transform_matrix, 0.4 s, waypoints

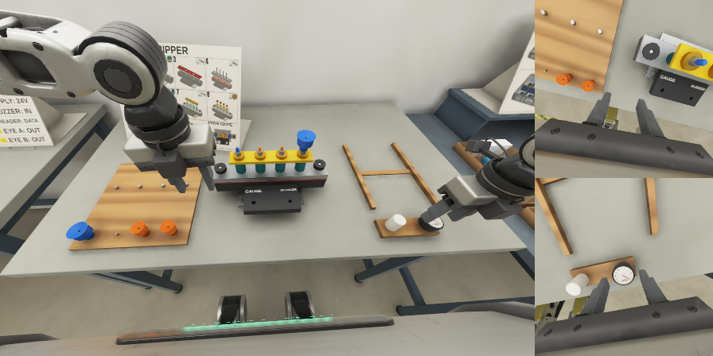R 272 -403 59, 0 1 -100, 0 -100 -1, 53. L 325 124 144, 1 -1 -100, 5 -100 1, 45. Base. Head -3 52. Camera 115 -4 425, 61 -3 -79, -5 -100 0
right matrix: 1.000 0.000 0.004 0.272 0.000 -1.000 0.005 -0.403 0.004 -0.005 -1.000 0.059; gripper: 0.053
left matrix: 0.998 0.055 0.005 0.325 0.055 -0.998 -0.009 0.124 0.005 0.009 -1.000 0.144; gripper: 0.045
base: 0.000 0.000 0.000
head: -0.053 0.909

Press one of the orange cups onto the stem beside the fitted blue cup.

right matrix: 1.000 0.000 0.004 0.271 0.000 -1.000 0.004 -0.403 0.004 -0.004 -1.000 0.059
left matrix: 0.997 0.082 -0.001 0.290 0.082 -0.997 0.003 0.215 -0.001 -0.003 -1.000 0.064; gripper: 0.042
head: -0.053 0.908
